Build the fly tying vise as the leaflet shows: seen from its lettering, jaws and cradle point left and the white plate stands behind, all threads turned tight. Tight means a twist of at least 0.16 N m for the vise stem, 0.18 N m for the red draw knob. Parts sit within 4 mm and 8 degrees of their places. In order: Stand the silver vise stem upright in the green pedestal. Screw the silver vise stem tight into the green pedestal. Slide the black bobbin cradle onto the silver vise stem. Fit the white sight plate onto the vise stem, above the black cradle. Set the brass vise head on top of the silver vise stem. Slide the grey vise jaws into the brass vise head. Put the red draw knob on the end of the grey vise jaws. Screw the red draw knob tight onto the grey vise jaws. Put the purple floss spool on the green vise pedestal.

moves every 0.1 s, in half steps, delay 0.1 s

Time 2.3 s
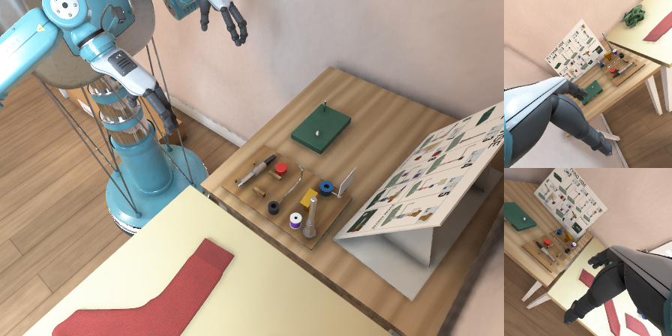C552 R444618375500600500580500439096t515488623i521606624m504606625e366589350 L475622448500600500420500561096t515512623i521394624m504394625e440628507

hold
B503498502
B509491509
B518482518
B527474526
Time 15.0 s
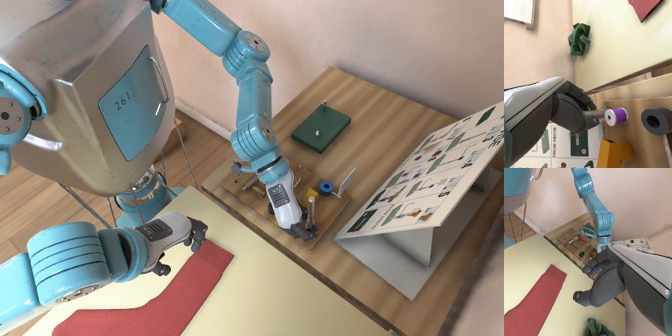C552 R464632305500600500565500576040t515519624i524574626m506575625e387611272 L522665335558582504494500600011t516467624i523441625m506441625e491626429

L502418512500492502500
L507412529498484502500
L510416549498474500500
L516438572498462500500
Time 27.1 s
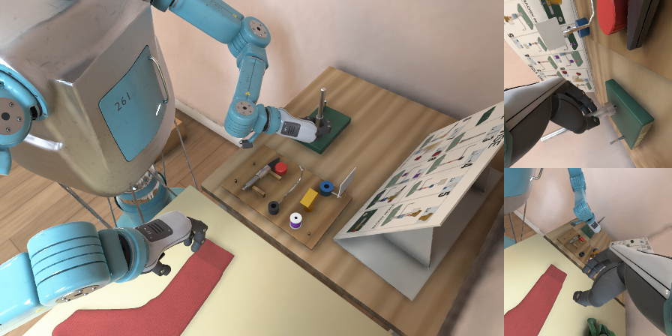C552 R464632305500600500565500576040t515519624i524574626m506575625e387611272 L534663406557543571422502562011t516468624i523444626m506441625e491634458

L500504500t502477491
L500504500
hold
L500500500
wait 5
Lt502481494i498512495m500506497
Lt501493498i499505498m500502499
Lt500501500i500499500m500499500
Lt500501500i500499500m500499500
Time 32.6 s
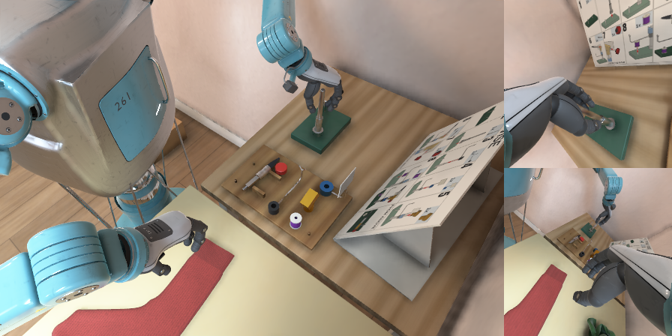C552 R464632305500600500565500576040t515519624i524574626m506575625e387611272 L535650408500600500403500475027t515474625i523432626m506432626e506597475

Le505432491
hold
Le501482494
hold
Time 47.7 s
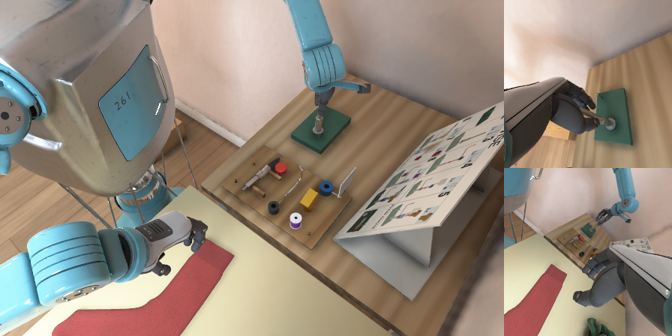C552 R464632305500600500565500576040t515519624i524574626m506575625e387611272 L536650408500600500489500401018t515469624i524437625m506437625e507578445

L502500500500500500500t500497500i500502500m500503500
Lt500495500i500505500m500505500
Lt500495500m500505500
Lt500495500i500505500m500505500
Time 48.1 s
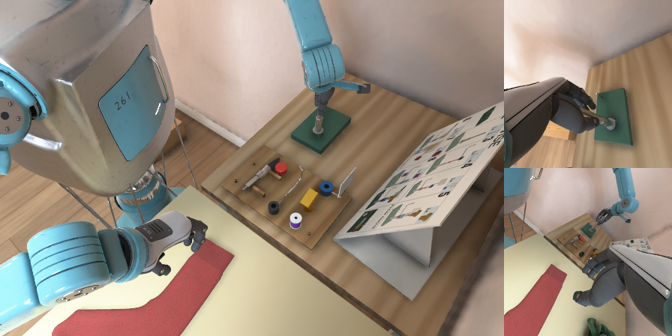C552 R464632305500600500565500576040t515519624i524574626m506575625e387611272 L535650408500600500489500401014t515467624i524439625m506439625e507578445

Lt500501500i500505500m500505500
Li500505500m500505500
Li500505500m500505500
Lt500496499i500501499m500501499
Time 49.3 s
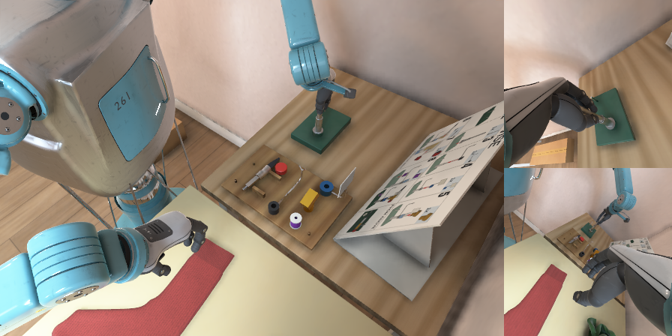C552 R464632305500600500565500576040t515519624i524574626m506575625e387611272 L535650408500600500465500406003t516465624i524447625m506446624e508576448

L500500502500618500500t500485495m499506498
L502500502500618500500t499485495m499506497e491474593
L502500502500620500500
L500500502500620500500e480506613
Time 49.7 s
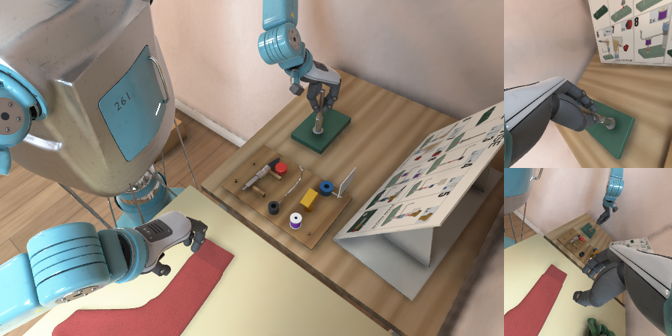C552 R464632305500600500565500576040t515519624i524574626m506575625e387611272 L535650408500600500404500473002t517464624i524447625m506447625e507570464

L500500502500618500500
L502500502500610500500t496487495i498506498
L500502502500604500500e476488554
L502502502498588500500
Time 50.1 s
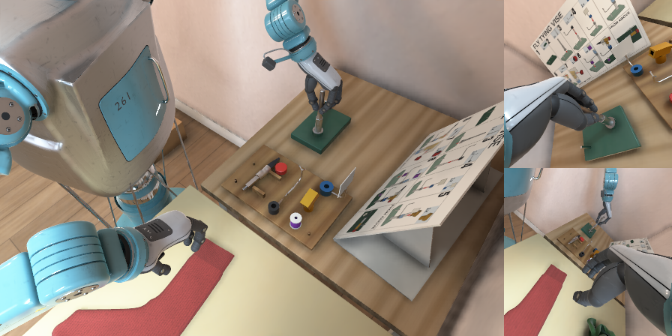C552 R464632305500600500565500576040t515519624i524574626m506575625e387611272 L535650408500600501411499545001t518463624i524446625m506447624e502571484

L502500502498568500500
L502500502498554500500
L502500500500548500500t494489496i498508497e499504504
L502500500500546500500t493492497i499506498m500504499e503540516
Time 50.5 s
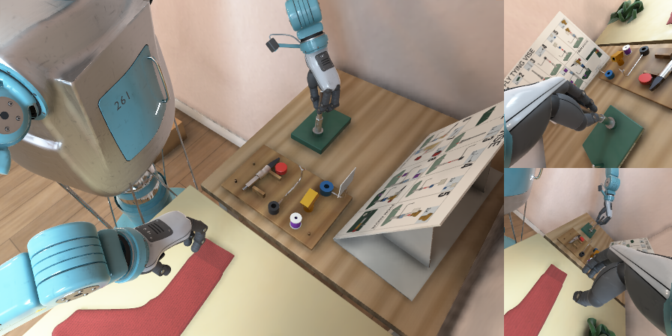C552 R464632305500600500565500576040t515519624i524574626m506575625e387611272 L535650408500600500450500586001t518462624i524445625m506446624e500566487

L502500500500554500500t493493497i499505498m501503499e505572521
L502500500500564500500t494491497i499505498e506586515
L502500500500570500500t495489496i498505498m500504498e508586501
L502500502500578500500t496487495i498506497m500505497e513574480
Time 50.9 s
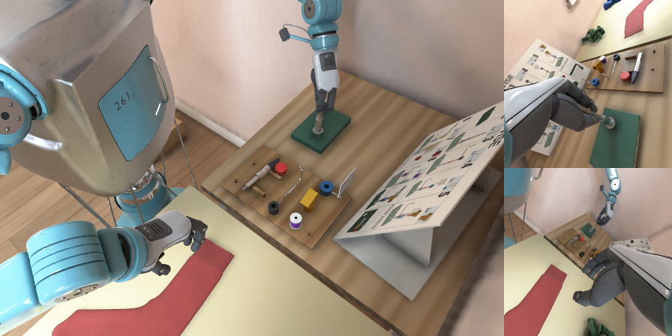C552 R464631305500600500565500576040t515519624i524574626m506575625e387611272 L535650408500600501482499598003t516464624i524446625m506446625e500578491

L502502502500594500500
L502502500500608500500i498507497
L500502500500616500500e532518394
L500500500500618498500
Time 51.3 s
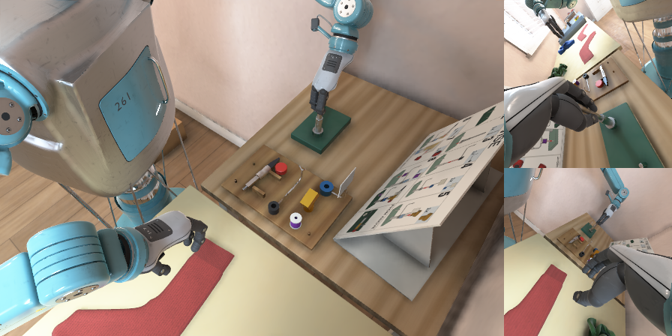C552 R464632305500600500565500576040t515519624i524574626m506575625e387611272 L535650408500600500554500584002t516463624i524445625m506445625e505591481

L500502500500620498500e518496370
L500500500502606500500
L500500500502562500500
L498500500502522500500
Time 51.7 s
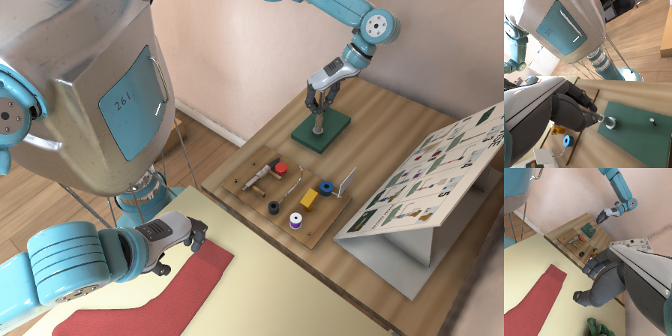C552 R464632305500600500565500576040t515519624i524574626m506575625e387611272 L535650408499600499598501522002t515463624i524446625m506445625e509591456

hold
hold
L500500500504482497500t498488496i499505498m500505498
L500500502504460497500t499495498i500502499m500502499
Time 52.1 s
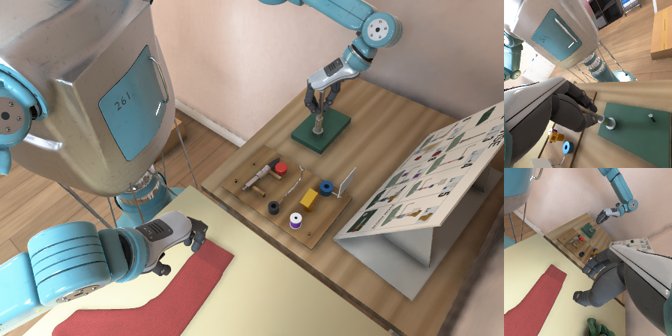C552 R464632305500600500565500576040t515519624i524574626m506575625e387611272 L535650408499600499598501519003t514463624i524447625m506445625e509592453

L500500502502428498500t501500500i500499500m499500500e499494581
L500500502500400498500t501501500m500499500
L502500502500384500500t501502500i500498500m500499500e479488623
L502500500500382500500t501502500i500497500m500498499
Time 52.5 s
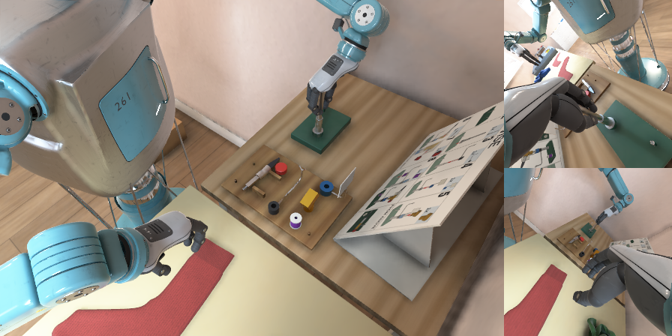C552 R464632305500600500565500576040t515519624i524574626m506575625e387611272 L535650408501600500572499569006t514465624i524445625m506443625e508591469

L502500500500388500500t500504500i500496500m500497499
L500500500498396498500t500503500i500496500m500497499e470466578
L500498500498410498500i499496500e478450550
L500498500498424500500
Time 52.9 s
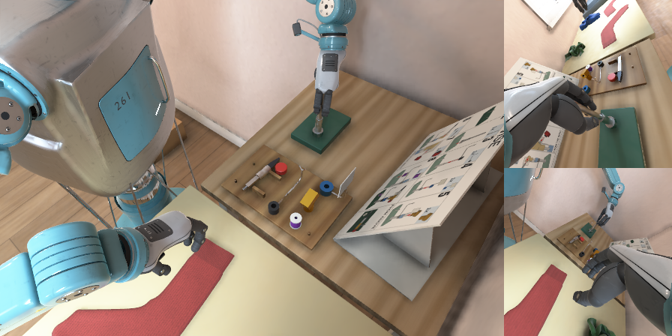C552 R464632305500600500565500576040t515519624i524574626m506575625e387611272 L535651408501600501503499600013t514468624i524441625m506440624e502586488

L500500500498434500500i500498500m500498500
L498500500500436500500m500498501
L496500499500436502500t501501501i500499501e497494505
L500500498498432500500i500499501e499522506
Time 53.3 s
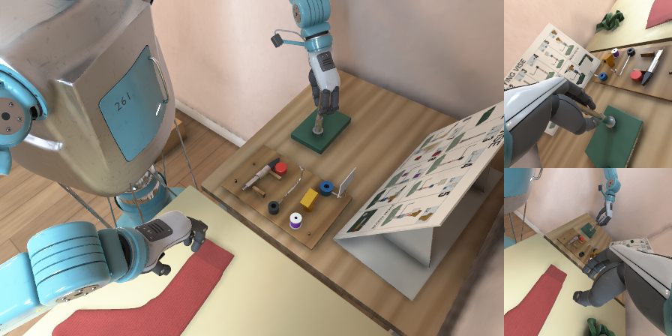C552 R464632305500600500565500576040t515519624i524574626m506575625e387611272 L535650408500600501456499590015t514468624i524439625m506438625e500577492

L502500502500430500500
L504498501500422500500
L502498498500406500500
L502500498500394498500
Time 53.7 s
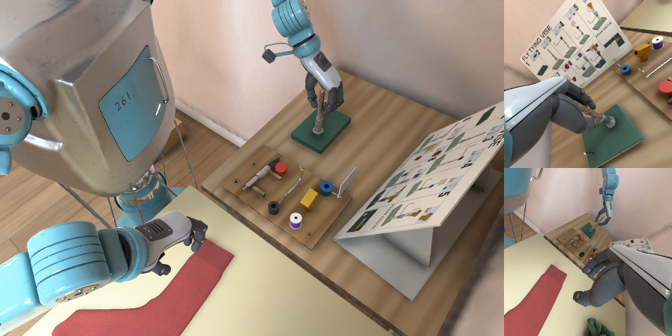C552 R464632305500600500565500576040t515519624i524574626m506575625e387611272 L535650408499600501416499554017t515469625i524437626m506437625e500581492

L502500498500388498500e533508414
L502500500500384500500
L500500500500382500500e526512395
L498502500502382500500
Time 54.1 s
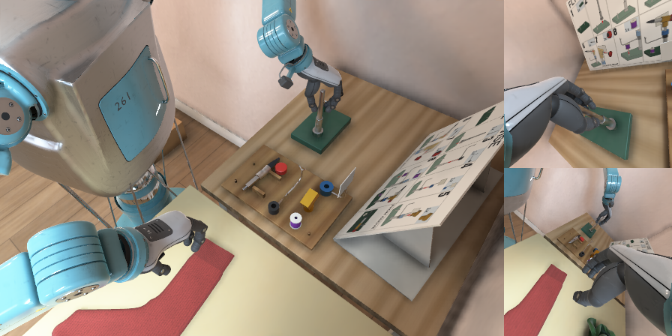C552 R464632305500600500565500576040t515519624i524574626m506575625e387611272 L536650408500600499401499487017t515469625i524437626m506437625e506583476

L498502500502382502500e510494395
L498502500502382502500e502468396
L500498500502382500500e494456402
L500498498502400500500e490470425
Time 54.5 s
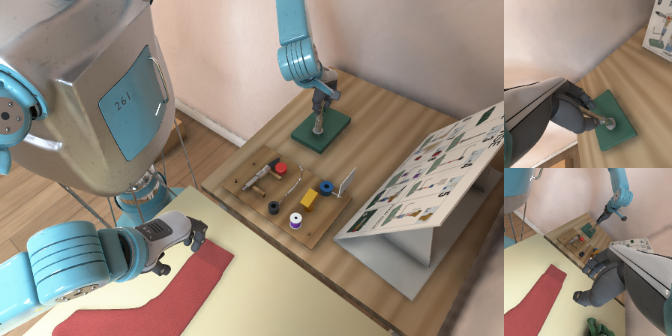C552 R464632305500600500565500576040t515519624i524574626m506575625e387611272 L535651408500600500454500411017t515469625i524438626m506437625e509582455

L502496498500444500500
L500498500500482500500
hold
hold
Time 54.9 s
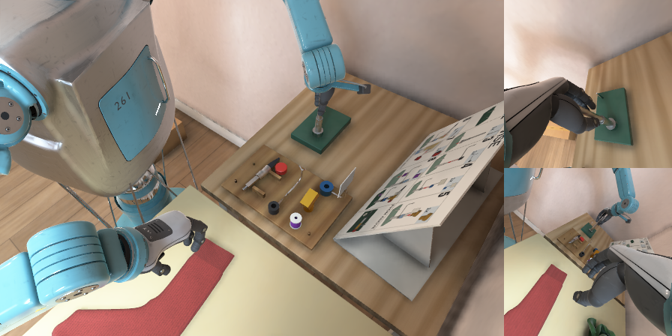C552 R464632305500600500565500576040t515519624i524574626m506575625e387611272 L535650408500600500489500401017t515469625i524438626m506437625e507578445

Lt500497500i500502500m500502500
Lt500494500i500506500m500505500
Lt500494500m500505500
Lt500494500i500506500m500505500
Lt500499500i500506500m500505500
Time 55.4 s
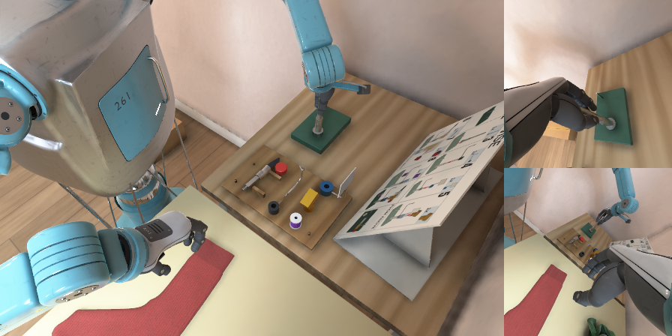C552 R464632305500600500565500576040t515519624i524574626m506575625e387611272 L535650408500600500488500401009t515466625i524443626m506442625e508579445

Lt500500499i500506500m500505500
Lm500503500
Lt501490497i499502498m500502498
Lt501483495i499503497m500503497
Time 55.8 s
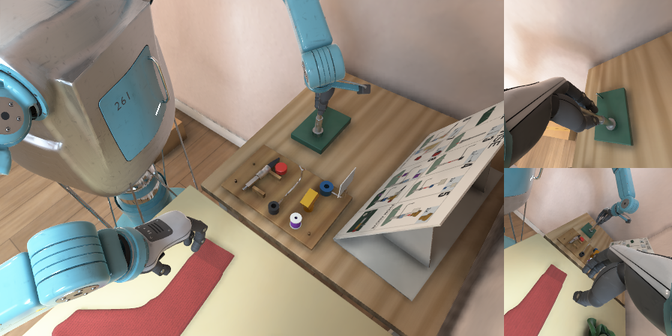C552 R464632305500600500565500576040t515519624i524574626m506575625e387611272 L535650408500600500488500401006t515467625i524448626m507445626e508579445

Lt502479494i498505497m499506497
Lt502483495m499506497
L500500502500510500500t502483495i498507498m499507497
L501500504500524500500
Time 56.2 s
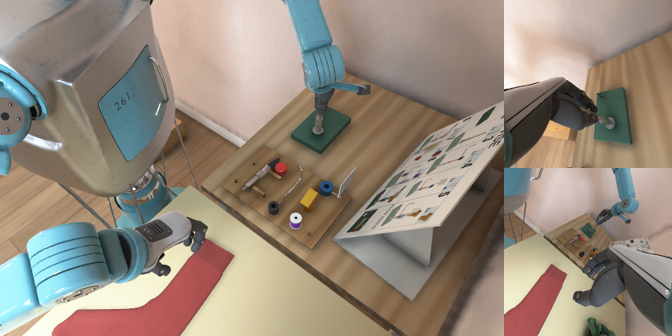C552 R464632305500600500565500576040t515519624i524574626m506575625e387611272 L535650408500600500488500401003t515463625i524447625m506445625e508579445

L501500504500556500500e500474528
L501502504500592500500t501483494
L501500504500612500500
L501500504500618500500e496470578
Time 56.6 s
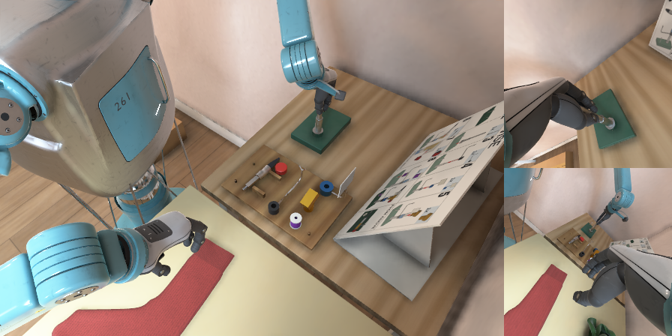C552 R464632305500600500565500576040t515519624i524574626m506575625e387611272 L535650408500600500443500418002t517463625i524447625m506446625e508574450

L501502504500620500500
L503502504500620500500e486478600
L501502504500620500500e481506610
L501502504500620500500t498483494
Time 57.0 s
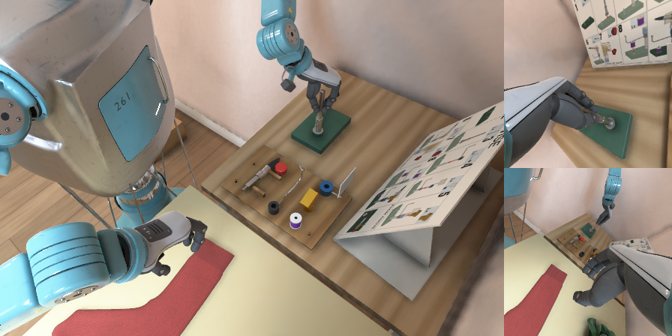C552 R464632305500600500565500576040t515519624i524574626m506575625e387611272 L535650408499600500401499490002t517463625i524447626m506446625e506569468

L503502504500614500500
L501502504500606500500e474492565
L502502502500594500500t497484494
L502502502498572500500
